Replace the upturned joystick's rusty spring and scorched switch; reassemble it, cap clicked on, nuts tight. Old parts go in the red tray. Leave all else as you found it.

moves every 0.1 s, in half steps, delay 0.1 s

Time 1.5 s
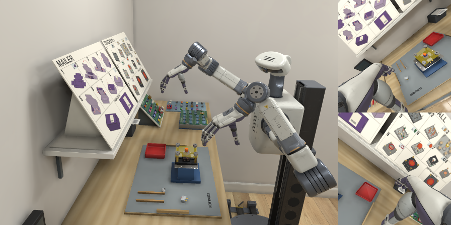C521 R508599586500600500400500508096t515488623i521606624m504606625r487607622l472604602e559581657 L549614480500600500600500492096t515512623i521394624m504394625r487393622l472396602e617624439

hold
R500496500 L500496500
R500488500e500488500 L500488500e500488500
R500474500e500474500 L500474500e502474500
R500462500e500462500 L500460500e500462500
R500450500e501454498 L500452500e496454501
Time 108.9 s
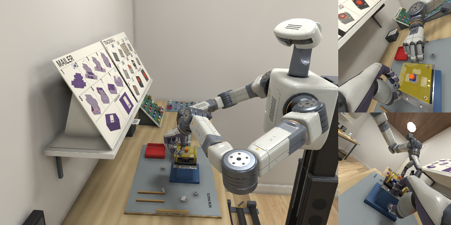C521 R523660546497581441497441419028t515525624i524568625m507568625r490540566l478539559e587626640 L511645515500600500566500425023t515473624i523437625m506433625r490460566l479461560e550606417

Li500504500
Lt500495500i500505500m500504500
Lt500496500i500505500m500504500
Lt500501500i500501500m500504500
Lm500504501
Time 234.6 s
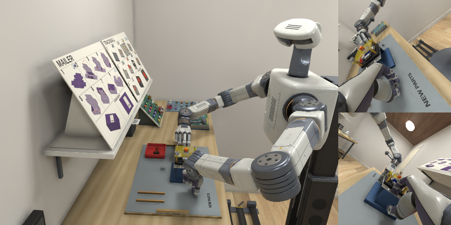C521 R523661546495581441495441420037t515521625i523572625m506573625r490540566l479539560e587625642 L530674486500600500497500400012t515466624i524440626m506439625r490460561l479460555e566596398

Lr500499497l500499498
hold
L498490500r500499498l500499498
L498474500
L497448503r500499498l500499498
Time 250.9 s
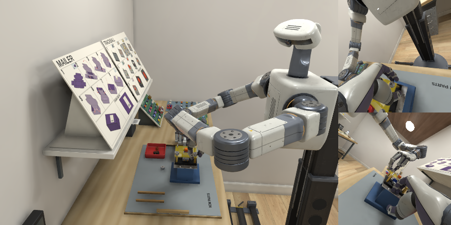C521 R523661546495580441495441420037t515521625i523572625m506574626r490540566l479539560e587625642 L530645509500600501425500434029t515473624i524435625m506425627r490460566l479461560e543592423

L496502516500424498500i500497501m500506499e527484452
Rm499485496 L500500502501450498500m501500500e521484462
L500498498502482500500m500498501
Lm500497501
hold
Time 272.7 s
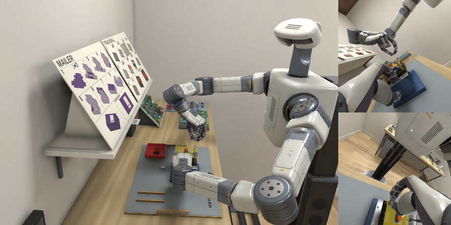C521 R532639535500600500597500475012t516534624i524560625m507561625r490542556l478542551e548598608 L520660503502581559494559419027t515474624i524433625m506432626r490460566l478461559e571617401

R496506493e495496487
Re500498500
hold
hold
R496508501
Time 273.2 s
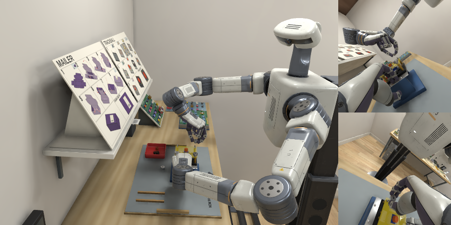C521 R532640533500600500598500482012t516534624i524560625m507561625r490542556l478542551e546597604 L520660503502581559494559419027t515474624i524433625m506433625r490460566l478461559e571617401

R494514501
R492518502
R494516501
R496516501
R498512500
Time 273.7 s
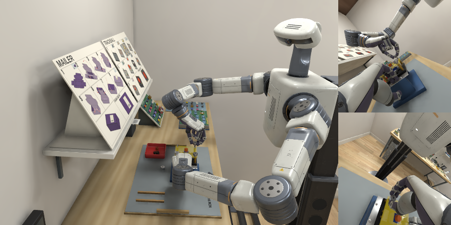C521 R532643534500600500598500481012t516534624i524560625m507561625r490542556l478542551e546598603 L520660503502581559494559419027t515474624i524433625m506432625r490460566l478461559e571617401

R498510499
R496508499500506500500
R496508501500542500500
R496504501500582500500e529508569
R497504503500602500500
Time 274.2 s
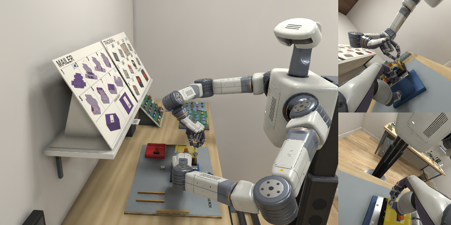C521 R532645534499600500593501462012t515534624i524560625m507561625r490542556l478542551e547600606 L520660503502581559494559419027t515474624i524433625m506432625r490460566l478461559e571617401

R497504503498606499500
R496502501498606500500e549500583
R496502501500598500500
R496502501498562500500
R494502501498524500500
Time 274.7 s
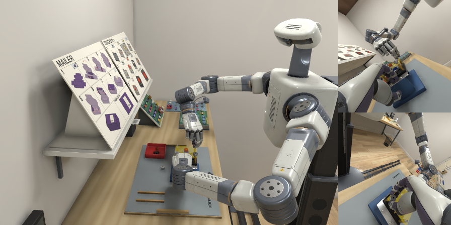C521 R532645534500600501528501404012t515534624i524560625m507562625r490542556l478542551e558601627 L520660503502581559495559419027t515474624i524433625m506432625r490460566l478461559e571617401

Rt502510497m499493497r500501500
hold
hold
R496504499t500505499i499497499m500497499
R498504499500496500500t499500500i500499500m501500500r500499500
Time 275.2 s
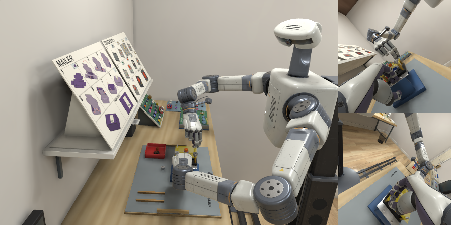C521 R532645534500600500523500403012t516534624i524560625m506561625r490543556l478542551e560601629 L520660503502581559494559419027t515474624i524433625m506432625r490460566l478461559e571617401

R498502499500482500500t500498500i500502500m500503500
R498502499502466500500t500496500i500505500m500505500 Lm499509499
R498502499501452498500t500496500i500505500m500505500
R500502502500450498500m500503500e478498468
R516502517500466500500t500498500r500500503l500499504
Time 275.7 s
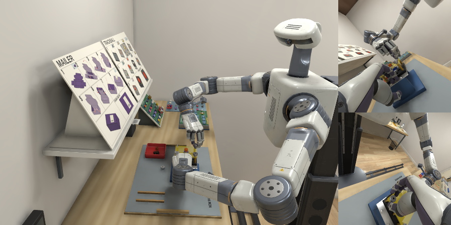C521 R532645533500600500548500412022t515529625i524565625m507566625r490542556l478542551e557602624 L520660503502581559494559419027t515474624i524433625m506432625r490460566l478461559e571617401

R529502532r500499504l500499503 Lm500509499
R509502535r500499507l501498505 L500522502495500497500
R477502524r500499505l500500503
R459502500r500499505l500500503
R455502478r500500502l500500502
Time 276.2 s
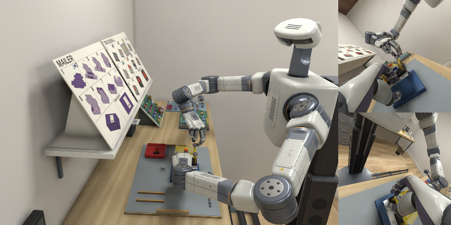C521 R534645540500600500557500418026t515527624i524566625m507570626r490541564l478540556e558601627 L520660503502581559495559419026t515474624i524433625m506433625r490460566l478461559e571617402

R446502472m498495499r500500501
R445504477500502500500m497488497l500500501
R468504471i497494499m499489497
R502504465i496488498m500498500l501500501 Lm501509499
R529502466i498492499m500502501e494496491
